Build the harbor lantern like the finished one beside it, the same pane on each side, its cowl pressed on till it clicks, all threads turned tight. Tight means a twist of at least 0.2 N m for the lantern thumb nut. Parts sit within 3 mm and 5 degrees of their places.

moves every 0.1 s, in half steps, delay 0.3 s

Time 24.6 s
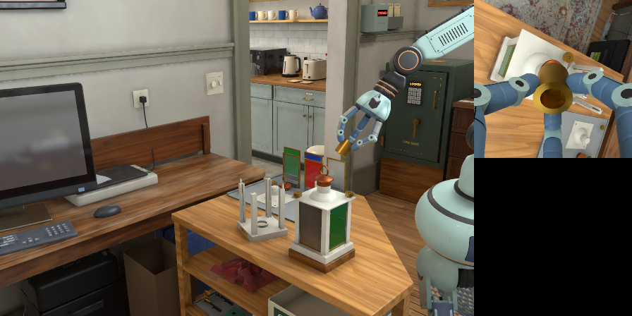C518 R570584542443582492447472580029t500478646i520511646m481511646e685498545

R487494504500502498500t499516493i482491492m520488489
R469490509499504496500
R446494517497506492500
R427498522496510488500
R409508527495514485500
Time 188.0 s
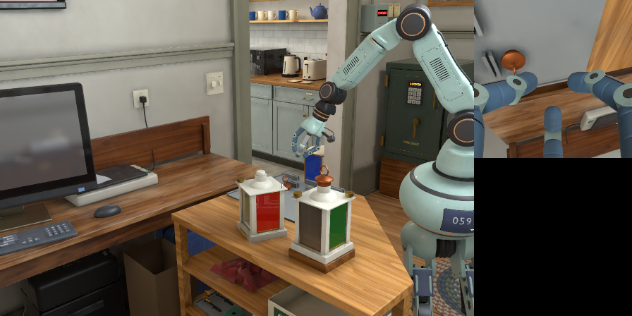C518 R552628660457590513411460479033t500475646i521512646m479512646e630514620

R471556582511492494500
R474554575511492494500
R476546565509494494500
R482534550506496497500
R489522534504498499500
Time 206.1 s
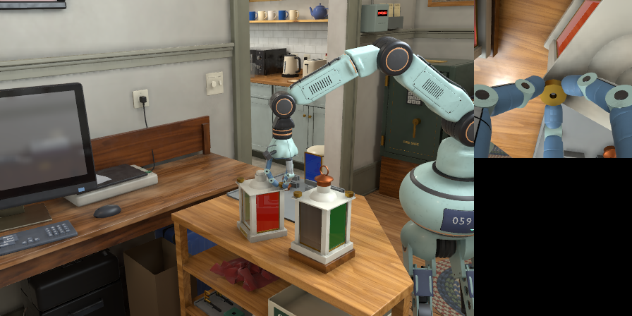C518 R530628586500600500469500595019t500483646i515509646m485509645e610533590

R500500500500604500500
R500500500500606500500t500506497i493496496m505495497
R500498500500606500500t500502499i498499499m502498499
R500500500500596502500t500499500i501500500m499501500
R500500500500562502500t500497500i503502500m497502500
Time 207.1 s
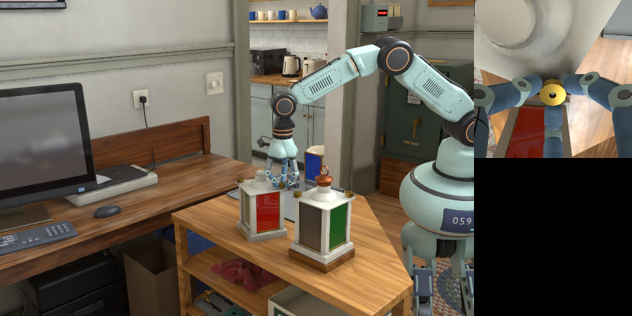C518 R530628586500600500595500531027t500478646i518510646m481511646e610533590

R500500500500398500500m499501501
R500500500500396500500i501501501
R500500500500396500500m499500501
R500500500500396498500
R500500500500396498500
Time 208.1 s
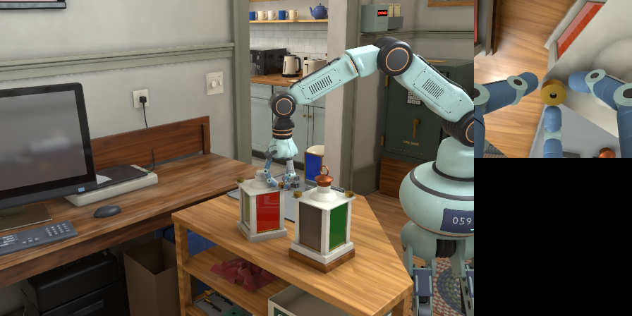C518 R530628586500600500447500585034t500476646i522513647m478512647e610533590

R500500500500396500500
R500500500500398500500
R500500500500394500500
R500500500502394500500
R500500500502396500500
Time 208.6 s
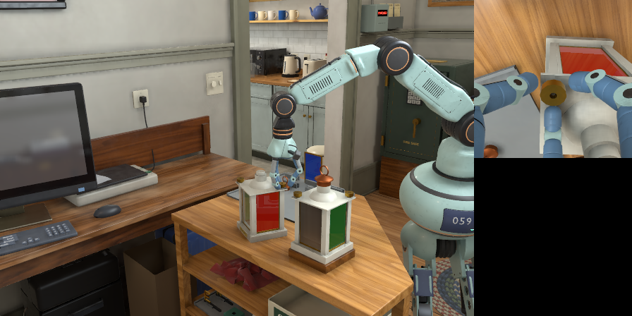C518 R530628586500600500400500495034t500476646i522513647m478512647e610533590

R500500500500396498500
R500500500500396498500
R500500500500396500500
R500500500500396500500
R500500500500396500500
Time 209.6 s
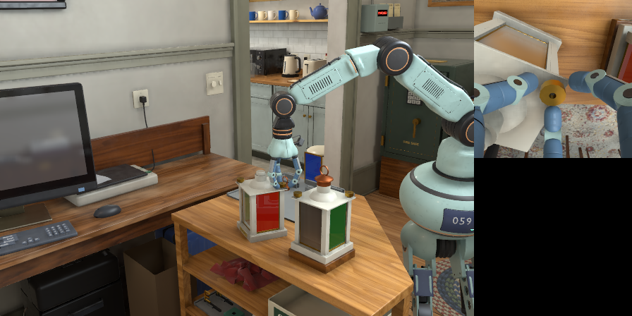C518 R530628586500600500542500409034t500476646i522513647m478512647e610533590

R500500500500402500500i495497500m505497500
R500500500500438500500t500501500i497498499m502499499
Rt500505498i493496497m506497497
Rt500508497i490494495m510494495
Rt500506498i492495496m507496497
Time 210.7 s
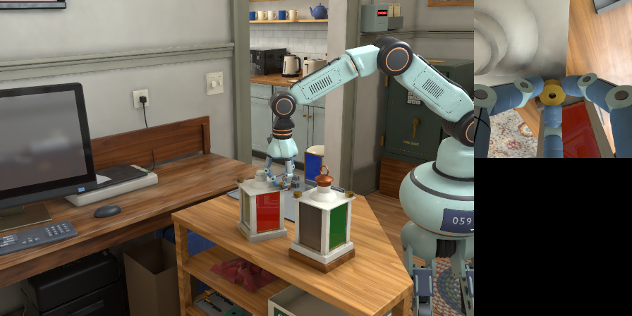C518 R530628586500600500598500478020t500482646i515509646m485509646e610533590

R500500500500606500500t500507497i490495495m508494496
R500500500500606500500t500508497i489495495m509493496
R500500500500606500500
R500500500500604500500m509493495
R500500502500604500500
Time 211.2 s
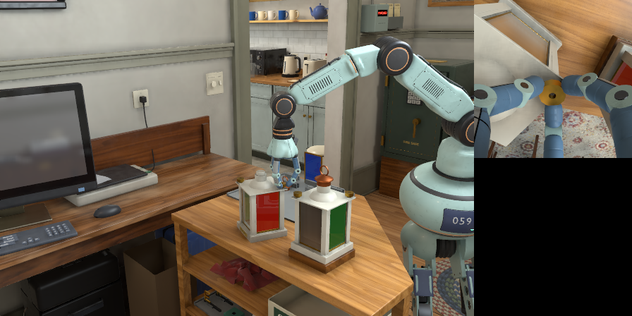C518 R530628585500600500529500404019t500482646i515509646m485509646e610533590

R500500502500604500500
R500500500500606500500
R500500500500606500500
R500500500500604500500
R500500500500604500500
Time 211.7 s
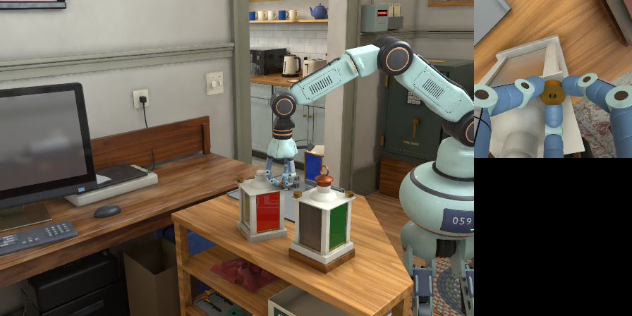C518 R530628586500600500437500422019t500482646i515509646m486509646e610533590

R500500502500606500500
R502500502500604500500
R502500500500602500500
R500500500500604502500
R500500500500604502500
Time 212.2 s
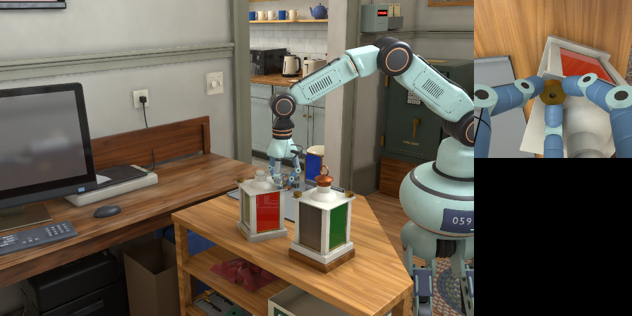C518 R530628586500600500400500508019t500483646i515509646m486509646e610533590

R502500500500604500500
R500500500500606500500
R500500500500604500500m508492495
R502500500500604502500
R500500500500606502500
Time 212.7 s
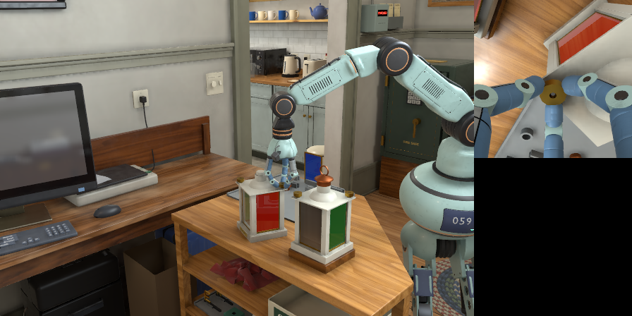C518 R530628586500600500451500587019t500482646i515509646m486509646e610533590

R500500500500606500500
R500500500500604500500
R500500500500604502500
R500500500500604502500t500506497i492496496m506494496
R500500500500604500500t500502499i497499499m502498499
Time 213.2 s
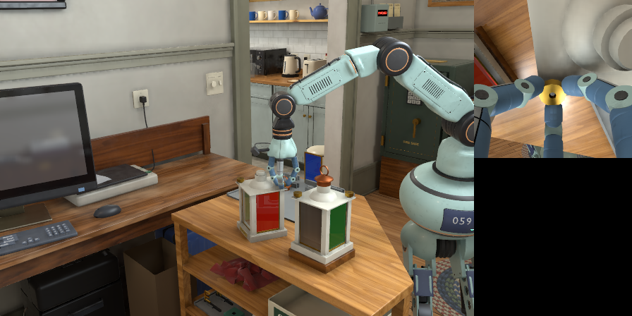C518 R530629586501600500544500590019t500482646i515509646m486509646e610533590

R500500500500596500500t500499500i501501500m499501500
R500500500500562500500t500497500i503502500m497502500
R500500500500516500500t500495500i504503500m496502500
R500500500500460500500t500494500i505503500m495502500
R500500500500418500500t500496500i504502500
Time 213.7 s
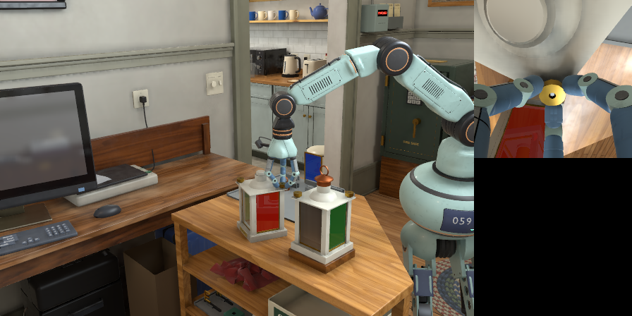C518 R530628586500600500596500529022t500481646i516510647m484510646e610533590

R500500500500400500500
R500500500500394500500i501500500
R500500500500394500500
R500500500500396500500
R500500500500396500500
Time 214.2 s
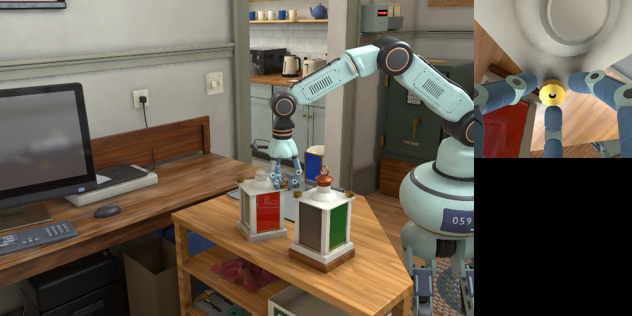C518 R530629586500600500558500582034t500475646i521513646m479513646e610533590

R500500500500394498500
R500500500500398498500
R500500500500396500500
R500500500500394500500
R500500500500396500500
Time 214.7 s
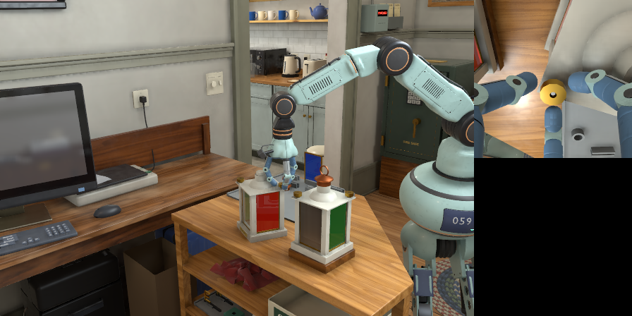C518 R530629586500600500465500594034t500475646i521513646m479513646e610533590

R500500500500398500500
R500500500500396500500
R500500500500394500500
R500500500500396500500
R500500500502396500500
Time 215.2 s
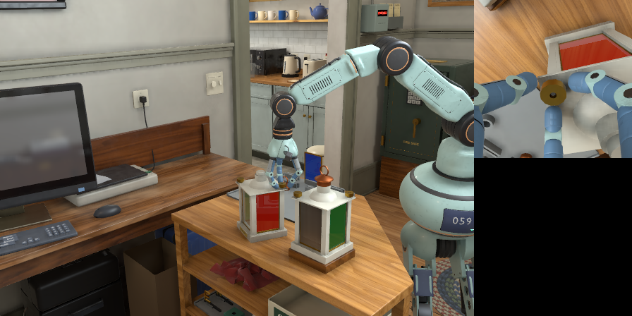C518 R530628586500600500406500533034t500475646i521513646m479513646e610533590

R500500500502394500500
R500500500500394498500
R500500500500396498500
R500500500500396500500
R500500500500398500500
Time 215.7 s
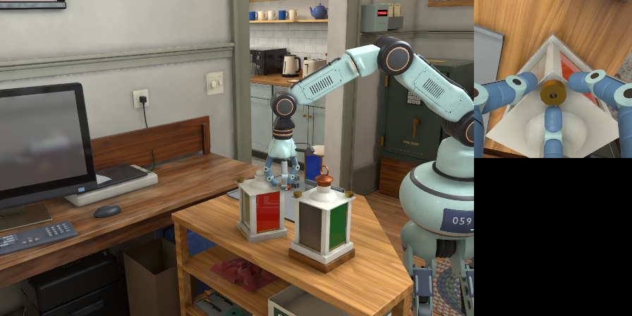C518 R530628586500600500426500432034t500475646i521513646m479513646e610533590

R500500500500396500500
R500500500500396500500
R500500500500394500500
R500500500502396500500
R500500500502396500500
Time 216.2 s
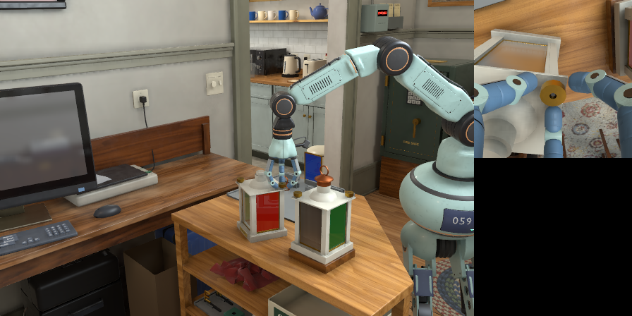C518 R530629586500600500504500400034t500475646i521513646m479513646e610533590

R500500500500396500500t500504500i496498500m503498500
R500500500500396500500
R500500500500404500500t500504500i496498500
R500500500500440500500t500504500i496497500m503498500
R500500500500478500500t500504500m503498500
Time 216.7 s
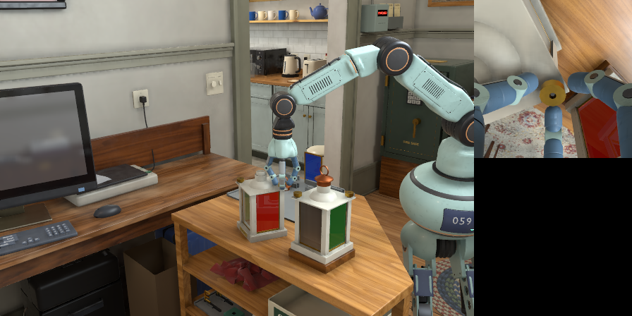C518 R530629586500600500585500448030t500477646i520512646m480512646e610533590

Rt500501500i499499500m501499500
R500500500500500500500t500503498i495497497m504497498
Rt500505497i493496496m506496497
hold
R500498498500508500500t500507497i492495496m508495496
R500498498500544500500t500509496i488493494m512493494
R500498500500582500500t500510496i487493494
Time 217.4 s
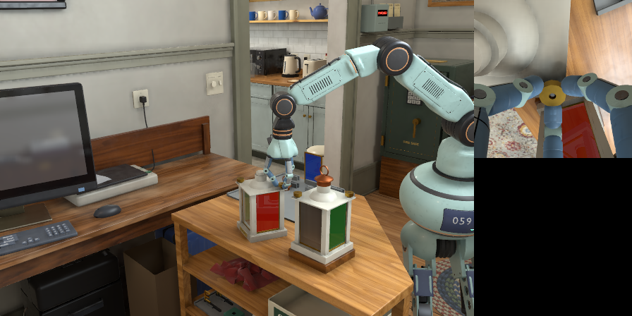C518 R530629586500600500598500482020t500482646i515509646m484509646e610533590

R500498500500600500500i486494493
R500498500500604500500t500511495i485493492m513491493
R500498500500606502500t500512495i483493491m515490492
R500498500500606502500
R500498500500606500500
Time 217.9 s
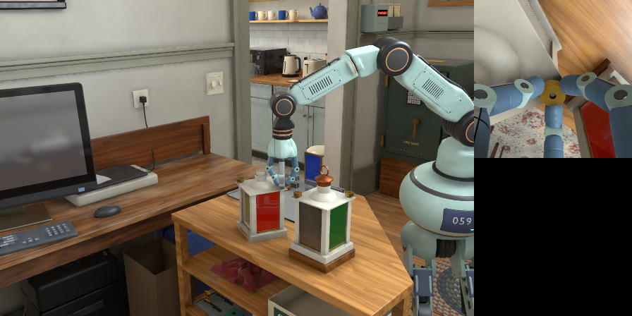C518 R530629586500600500564500423019t500483646i515507646m485509645e610533590

R500500500500604500500t500512494m514490491
R500500500500606500500
R500498500498604500500
R500500500498604500500
R500500500500604500500
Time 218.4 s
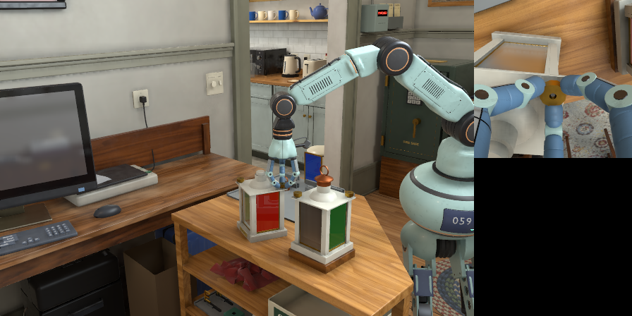C518 R530629586500600500481500402018t500483646i515508646m485509646e610533590

R500498500500604500500
R500498500500604500500
R500498500500604500500
R500500500500604500500
R500500500500604502500i482494491m514489491
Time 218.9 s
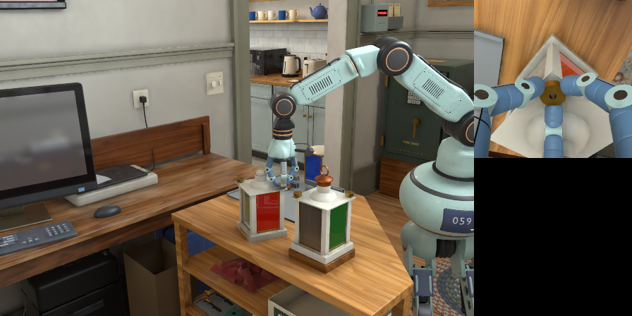C518 R530629585500600500408500460018t500483646i515508646m485509646e610533590

R500498502500606502500
R500498502500604500500
R500500502500604500500
R500498502500604500500
R500498502500604500500
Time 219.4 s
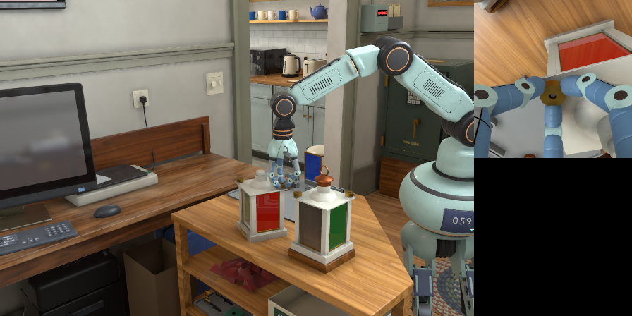C518 R530629585500600500421500561018t500483646i515508646m485509646e610533590

R500500502500606500500
R502498500500606502500
R502498500500606502500
R502500500500602500500
R502500500500604500500
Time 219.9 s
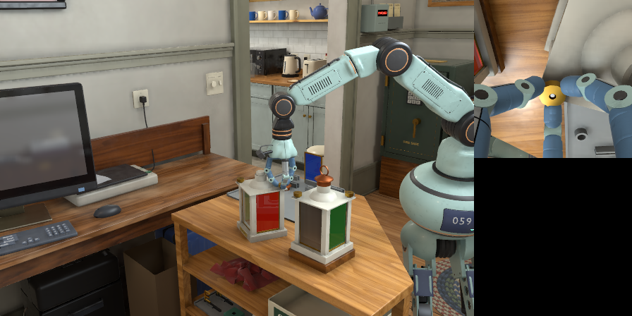C518 R530629586500600500497500600018t500483646i514508646m485509646e610534590

R502498500500604500500t500509496i487495494m512492494
R502498500500604500500t500503499i495498498m504497498
R502500500500596500500t500499500i501501500m499500500
R500500500500562500500t500497500i502502500m497501500
R500500500500516500500t500496500i503503500m496502500
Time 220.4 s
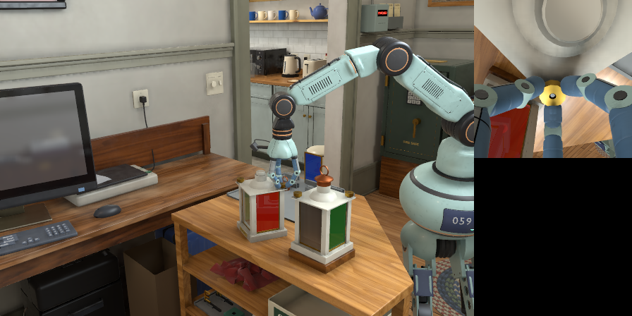C518 R530629586500600500581500559019t500483646i515508646m485509646e610533590

R500500500500460500500
R500500498500418500500i503502500
R500500498500400500500t500498500i503501500m498501500
R500500500500396500500t500498500i502501500
R500500502500396500500i502501500
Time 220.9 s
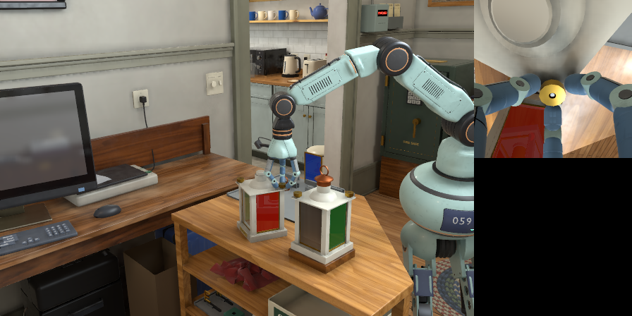C518 R530629586500600500589500546028t500478646i518511646m481511646e610533590

R500500500500394500500
R500500500500394500500
R500500500500396500500
R500500500500396498500
R500500500500396498500
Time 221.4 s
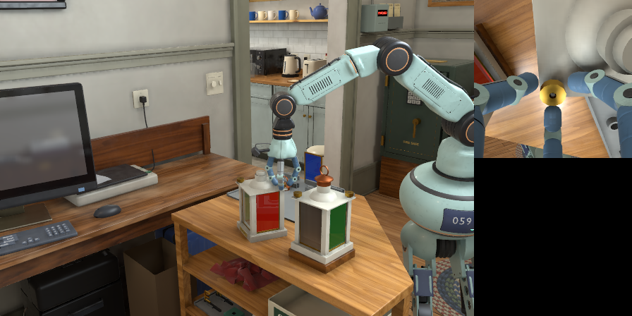C518 R530629586500600500513500599032t500476646i521512646m479512646e610533590

R500500500500396500500
R500500500500394500500
R500500500500396500500
R500500500500398500500
R500500500500396500500
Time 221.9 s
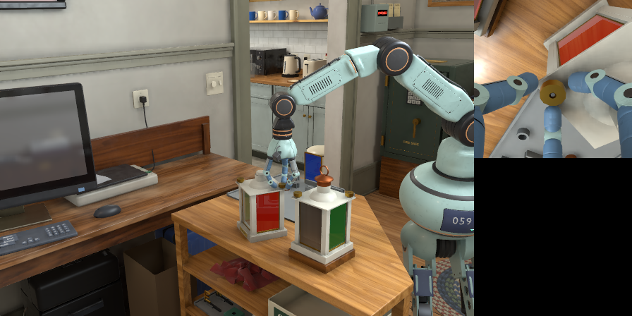C518 R530629586500600500425500566033t500476646i521512646m479512646e610533590

R500500500500394500500
R500500500500396500500
R500500500502396500500
R500500500502396500500
R500500500500396498500
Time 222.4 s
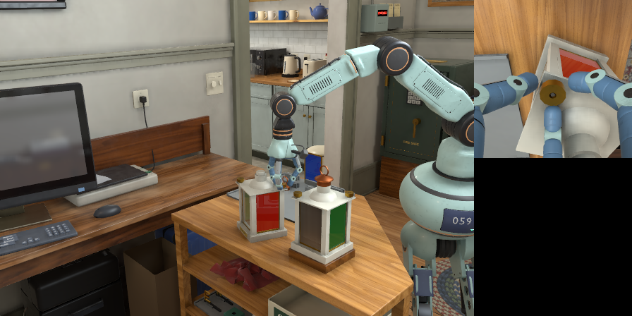C518 R530629586500600500406499466033t500476646i521512646m479512646e610533590

R500500500500394498500
R500500500500396500500
R500500500500396500500
R500500500500394500500
R500500500500396500500
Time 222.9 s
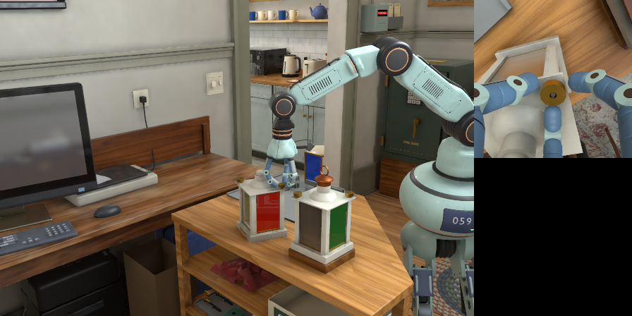C518 R530629586500600500466500406033t500476646i521512646m479512646e610533590

R500500500500396500500
R500500500500396500500
R500500500500396500500t500504500i496498500m503498500
R500500500500396500500
R500500500500404500500t500504500m503498500
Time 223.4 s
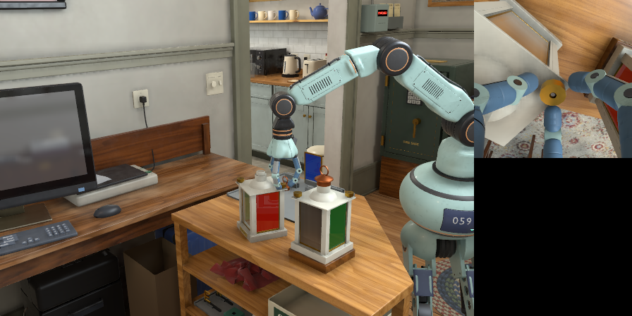C518 R530629586500600500566500425033t500476646i521512646m479512646e610533590

R500500500500438500500t500504500i496498500m504498500
R500500500500478500500t500504500i496498500
Rt500499500i496498500m504498500
Rt500501500i500499500m501500500
Rt500506498i494496497m507497497
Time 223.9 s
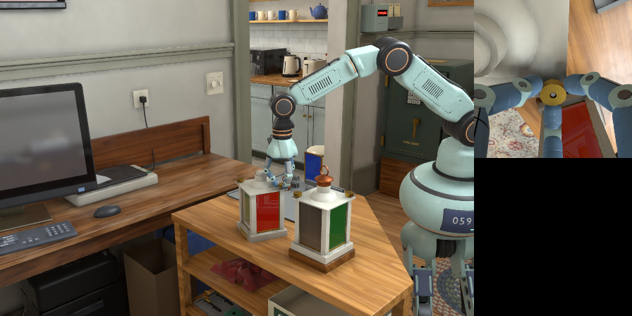C518 R530629586500600500598500481023t500481646i517510646m483509646e610533590

Rt500512495i487493493m513493493
R500500500500506500500t500515493i483490490m517490490
R500500502500544500500
R500500502500586500500
R500498502500606500500t500513494
R502498500500610500500
